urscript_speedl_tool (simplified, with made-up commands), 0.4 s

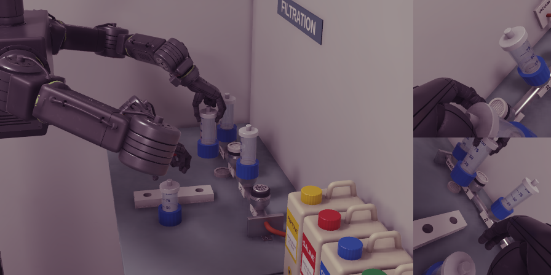R -93 706 1382, 0 100 0, 83 0 56, 64, tips 12 1 105, 20 78 106, 6 77 105, -8 34 55, -18 33 49. L 4 649 1595, 1 100 0, -100 1 -6, 35, tips 13 -14 104, 21 -61 105, 6 -62 105, -8 -36 47, -18 -35 43. Base. Camera 846, 0 41 91, 100 0 0

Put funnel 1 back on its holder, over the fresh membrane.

right: speedl(in_tool([0.000, 0.000, 0.000, 0.00, 0.00, 0.00]), a=5)
right: rq_move(52)
right: set_thumb([0.000, 0.000, 0.000])
right: set_index([0.000, 0.000, 0.000])
right: set_middle([0.000, 0.000, 0.000])
right: set_ring([0.000, 0.000, 0.000])
right: set_little([0.000, 0.000, 0.000])
left: speedl(in_tool([-0.010, -0.143, -0.056, -0.01, -0.01, -0.23]), a=5)
left: rq_move(191)
left: set_thumb([0.000, 0.000, 0.000])
left: set_index([0.000, 0.000, 0.000])
left: set_middle([0.000, 0.000, 0.000])
left: set_ring([0.000, 0.000, 0.000])
left: set_little([0.000, 0.000, 0.000])
set_base([0.000, 0.000, 0.000])
